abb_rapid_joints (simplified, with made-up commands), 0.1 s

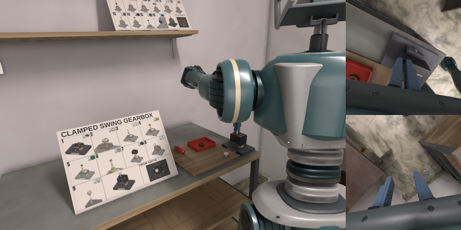R joints 115 54 -123 120 -83 72 -120, 390 -228 180, -1 0 -100, -2 100 0, 40. L joints 93 19 -112 81 -84 69 18, 505 75 97, 0 0 -100, -68 -73 0, 6. Torso joints 488. Base. Camera -549 346 530, 95 6 -30, 5 -100 -6
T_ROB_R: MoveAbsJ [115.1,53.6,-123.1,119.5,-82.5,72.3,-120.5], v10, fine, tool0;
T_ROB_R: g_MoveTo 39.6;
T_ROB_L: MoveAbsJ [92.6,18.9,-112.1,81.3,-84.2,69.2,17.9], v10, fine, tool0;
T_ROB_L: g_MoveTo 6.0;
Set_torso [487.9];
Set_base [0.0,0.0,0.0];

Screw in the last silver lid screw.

T_ROB_L: MoveAbsJ [91.7,19.2,-110.8,81.3,-85.1,70.0,-11.1], v60, fine, tool0;
T_ROB_L: g_MoveTo 3.8;
Set_base [-0.2,0.1,0.0];
